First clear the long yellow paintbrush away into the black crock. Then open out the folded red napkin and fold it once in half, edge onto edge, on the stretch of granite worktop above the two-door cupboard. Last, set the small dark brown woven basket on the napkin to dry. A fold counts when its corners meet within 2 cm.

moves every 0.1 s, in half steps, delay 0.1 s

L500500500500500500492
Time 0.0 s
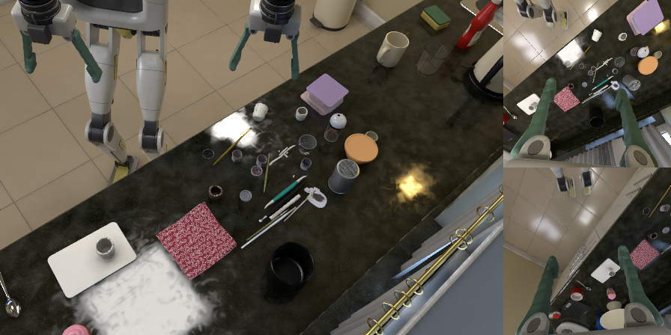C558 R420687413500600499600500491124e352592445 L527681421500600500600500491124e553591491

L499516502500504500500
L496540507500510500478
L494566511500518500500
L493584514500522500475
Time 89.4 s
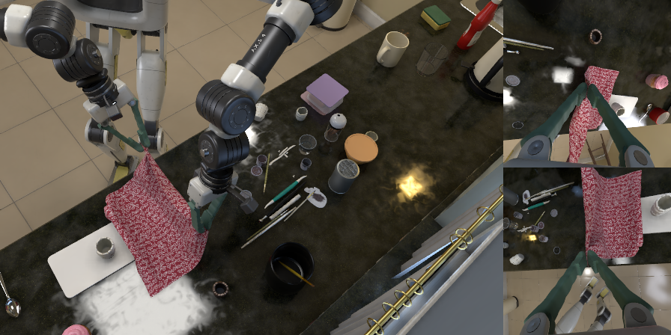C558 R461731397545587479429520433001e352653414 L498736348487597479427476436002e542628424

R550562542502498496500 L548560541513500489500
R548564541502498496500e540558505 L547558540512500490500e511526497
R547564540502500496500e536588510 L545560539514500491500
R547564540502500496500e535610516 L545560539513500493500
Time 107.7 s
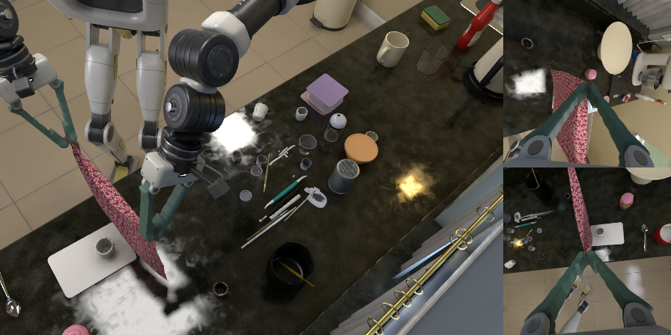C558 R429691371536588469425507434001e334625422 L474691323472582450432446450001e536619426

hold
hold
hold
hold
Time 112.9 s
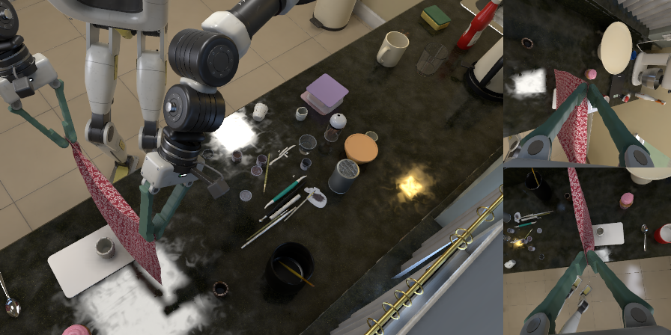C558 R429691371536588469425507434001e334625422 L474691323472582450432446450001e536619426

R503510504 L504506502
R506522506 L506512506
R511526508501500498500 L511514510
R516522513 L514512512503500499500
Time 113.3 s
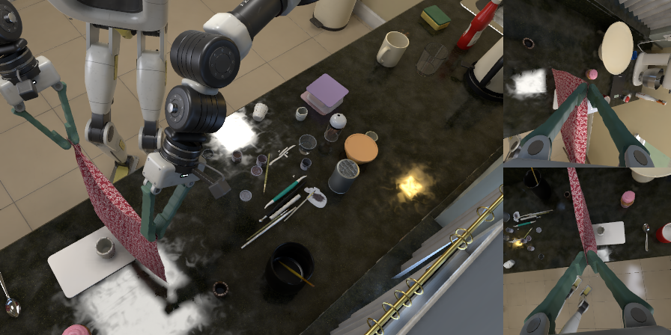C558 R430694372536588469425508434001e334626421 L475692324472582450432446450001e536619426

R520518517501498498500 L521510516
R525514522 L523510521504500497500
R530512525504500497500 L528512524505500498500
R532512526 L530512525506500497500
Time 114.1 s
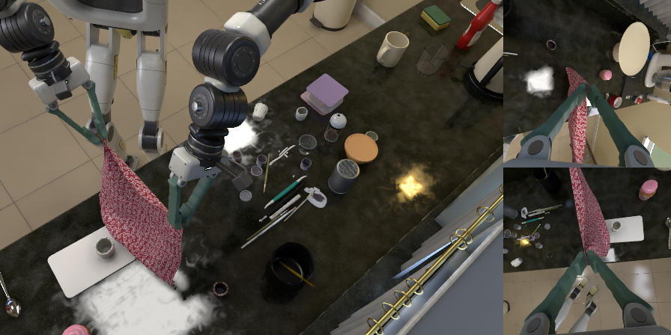C558 R442702382540588472427512433001e340632419 L487699334476587456430453446001e544620431

R547552540502498496500 L544554537512500495500
R550560542503500495500 L547562540514500491500
R552566543503500495500 L550568542515500492500
R552568543503498495500 L550572542516500491500e518526500
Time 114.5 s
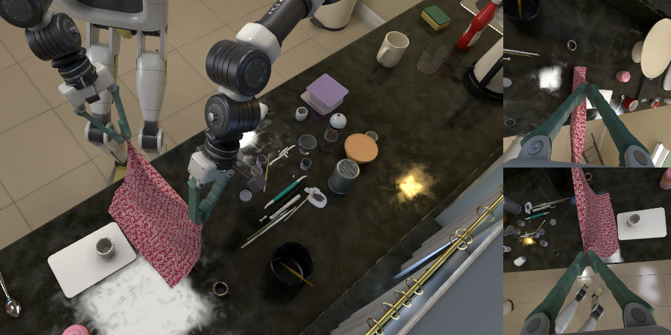C558 R453713391542587474427516433001e346638417 L496711342481591464428462442001e548622433

R553570546503498495500 L552576543516500491500
R554574547503498495500 L554578544516500491500
R554576547505498496500e548548498 L553582546516500491500
R554578547505500496500e547566500 L553582546518500491500
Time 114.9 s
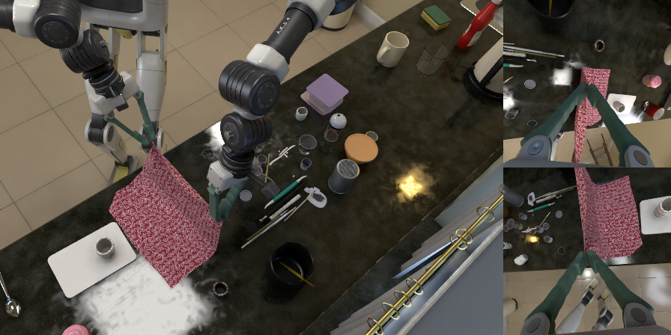C558 R464729401546586477429520432001e355649415 L508728352486596476426474438001e552628433

R554578547503500495500e542602502 L554582544519500490500
R553580546501498494500e541626508 L552582543517500489500
R548576541502498496500e536632517 L547580540516500491500
R546570538502500496500e533612524 L544574537514500491500
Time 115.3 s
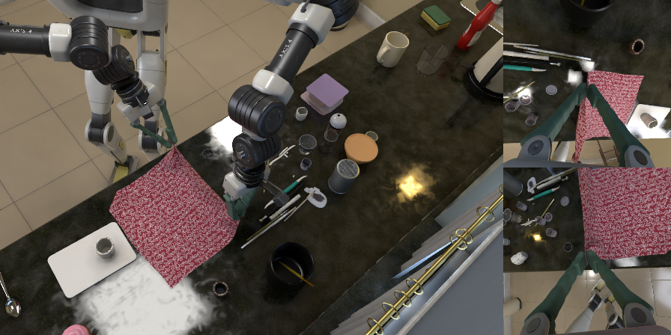C558 R476746411548585479430523432001e365669416 L519746362493599488424487436001e552634431

R542562536502500496500e528584524 L540564532513500493500
R537554533500500496500e523572526 L536556530511500492500
R525542525502500496500e517556520 L527546526510500494500
R518530517e511532513 L518532517506500497500
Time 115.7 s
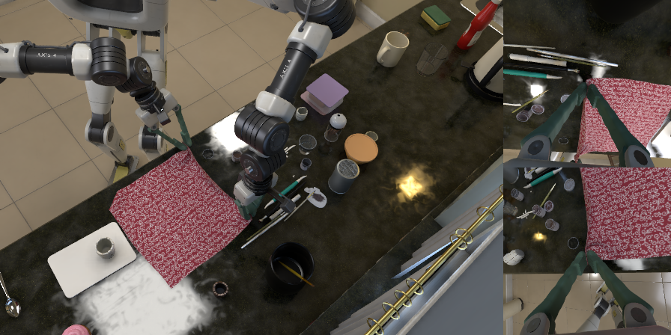C558 R484759418550584481431526433001e372689421 L527759368499600497424497435001e552640428

R512522511501498498500 L511522510504500497500
R508514506 L506514506
L503508504501500498500
hold
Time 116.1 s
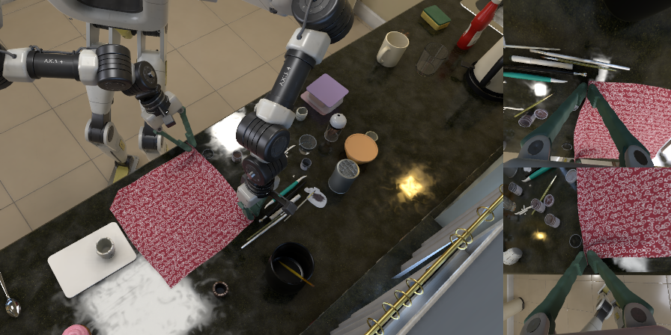C558 R487763420551584482432527432001e374694423 L529764371500600500424500435001e552642427

hold
hold
hold
R502492501 L500492500
R502484501 L502482501
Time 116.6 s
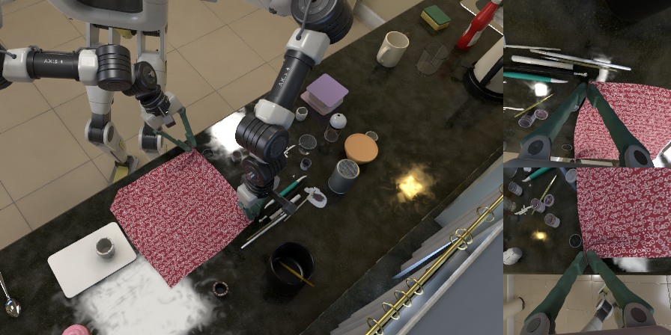C558 R487763420551584482432527432001e373694423 L529764371500600500424500435001e551642426

R502472501499500497500 L504470502
R503462504 L503462504
R503452504500500496500 L503452504
R504448505 L503448504
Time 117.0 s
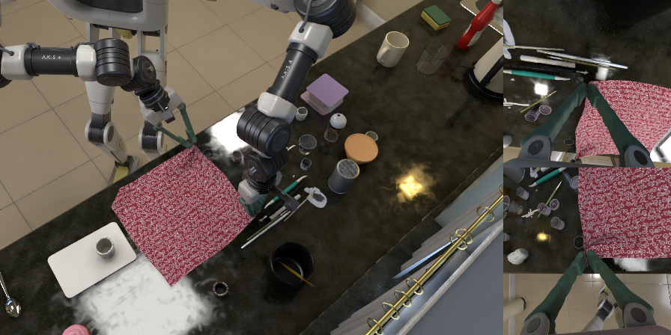C558 R487758420552583481432528432001e373692422 L530758371500600500424500435001e552639428

R503448504499500497500 L505448503
R504446502500500496500 L504448502
R504446502500500496500 L504446502
R503446504 L502444501
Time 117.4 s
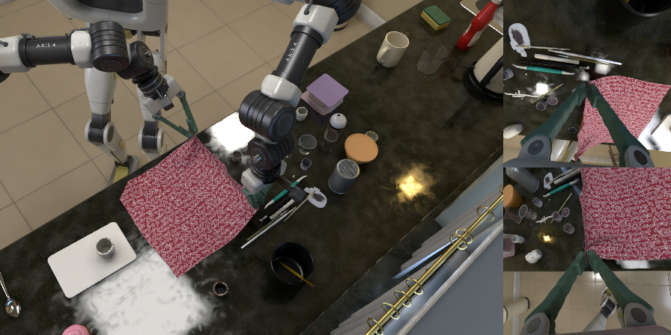C558 R488746421555581481433530432001e373687421 L531747372500600500424500435001e554633432

R504446502500500496500 L501446503e502480513
R504446502 L501448503
R504450502502498496500e497468494 L502450501
R504456502e500476496 L502454501
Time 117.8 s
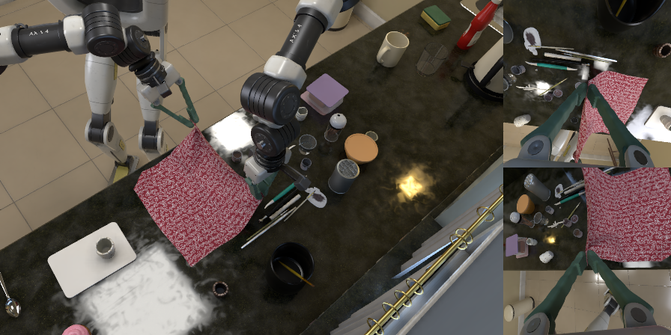C558 R488734421557580481434531432001e374681420 L531735372500600500424500435001e554628435

R500466500499500497500 L502466501
R501478503 L502480501
R500490500501500498500 L501490498
hold
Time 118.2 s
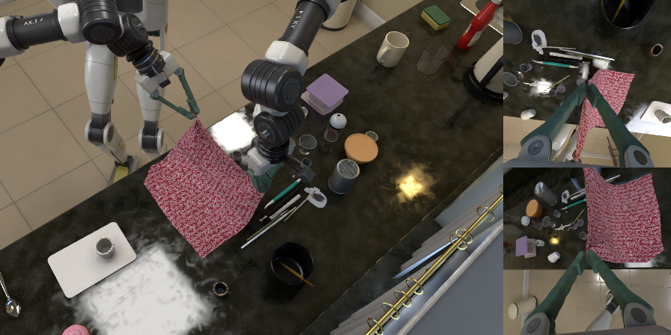C558 R488727422559579481434533432001e374677419 L531728372500600500424500435001e554624437

R501500498 L500500500
hold
hold
hold
hold
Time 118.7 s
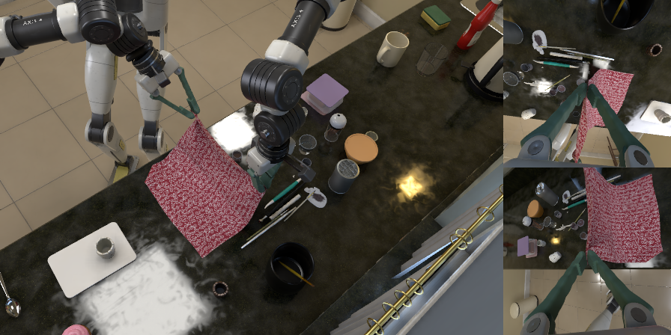C558 R489726422559579482435533432001e373677419 L531727372500600500424500435001e554624437

hold
R498492499 L498492499
R495480497499500497500e488478493 L496480495
R490466493500500496500e479462489 L492464494
R488456489499498493500e474464489 L490452493
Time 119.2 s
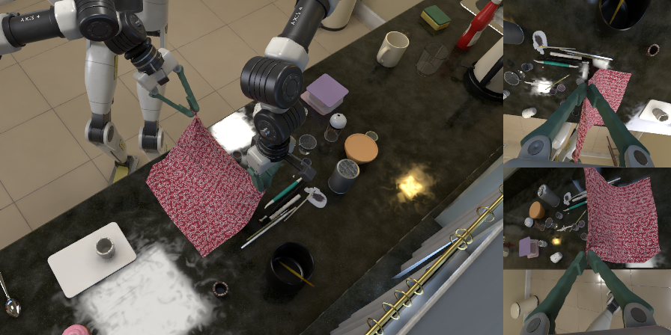C558 R488724421560578482435534432001e373675418 L531724371500600500424500435001e553623437

R486446488500498491500 L487442491
R484438487500498491500e464462490 L485434490
R484438487500500491500e466446491 L488432489
R486438488499500493500 L488434489e464454504
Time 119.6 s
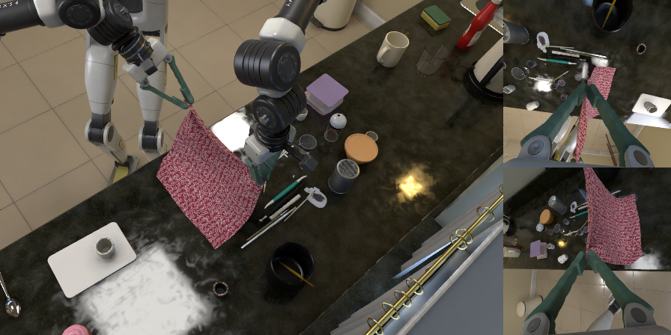C558 R485712419565574482438537431001e366667416 L528711369500600500424500435001e549617438

R487440491500498496500 L489436492e461452505
R488436489500500496500 L489432490
R488446489 L492440494
R489452490499500497500 L492448494
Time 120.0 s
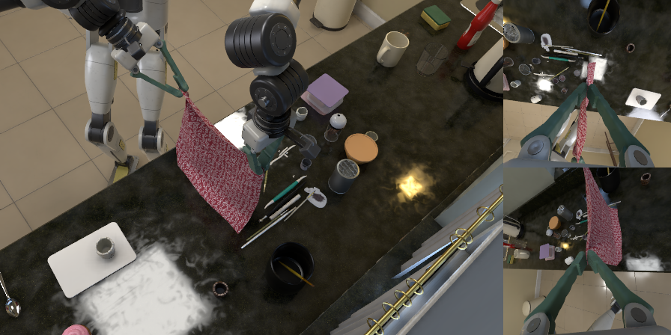C558 R482698416567572482439540431001e361658415 L526697367500600500424500435001e542608439

R495464493 L496460495
R496476495 L497474496
L499488497e486488501
hold
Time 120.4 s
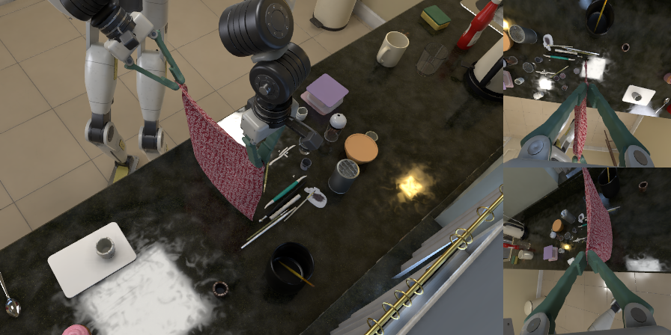C558 R481691415568571482440540431001e359654415 L525689367500600500424500435001e537603439

hold
L500500500
hold
hold
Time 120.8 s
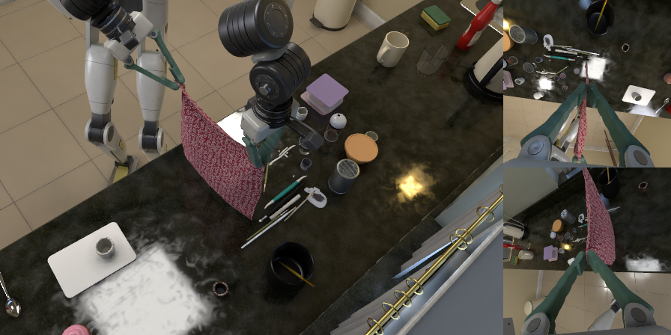C558 R481692415568571482440540431001e359653415 L525689366500600500424500435001e536602439

hold
hold
hold
hold
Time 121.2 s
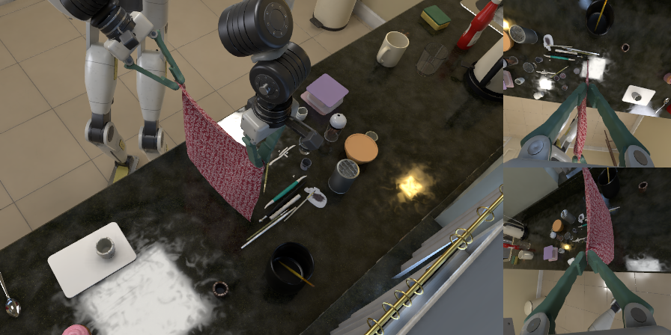C558 R481692415568571482440540431001e359653415 L525689366500600500424500435001e536602439

hold
hold
hold
hold
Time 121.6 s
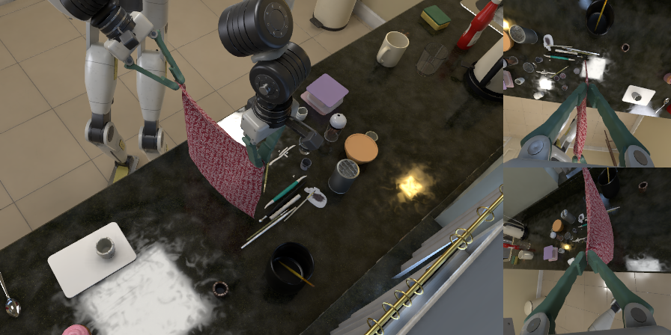C558 R481692415568571482440540431001e359653415 L525689366500600500424500435001e536602439

hold
hold
hold
hold
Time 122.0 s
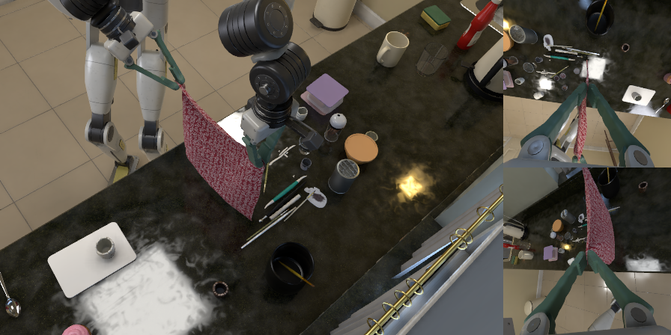C558 R481692415568571482440540431001e359653415 L525689366500600500424500435001e536602439

hold
hold
hold
hold
R498506499 L498512499
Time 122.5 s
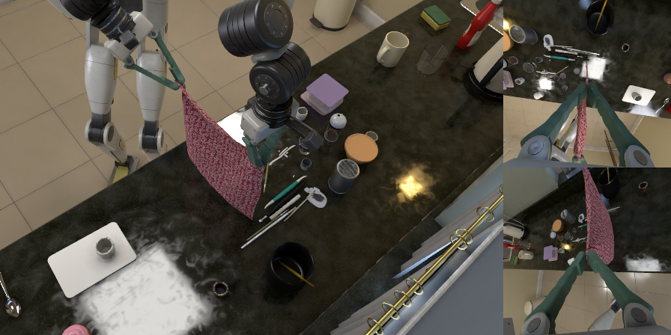C558 R481692415568571482440540431001e359653415 L525689366500600500424500435001e536602439

R496514495 L495526497499500502500
R491520491499500502500 L492530494
R488520489501500503500 L490528488497500501500
R484520487502500505500 L483524484496500503500
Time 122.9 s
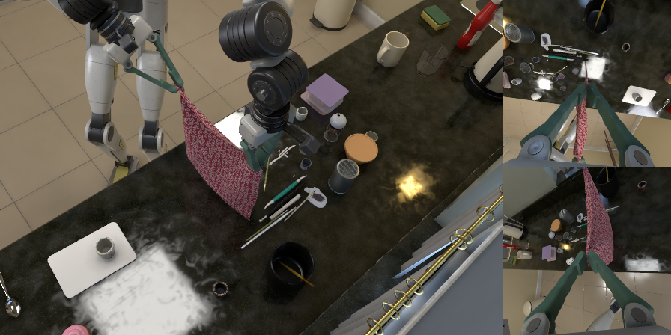C558 R480694414568571482440539431001e358655415 L524694366500600500424500435001e538604438

R479520484501500507500 L479520484495500504500
R476520481501502507500 L476518481494500503500
R474520477500502509500e480486499 L472520476494500503500
R470526475502500510500e479472500 L468528472493500505500
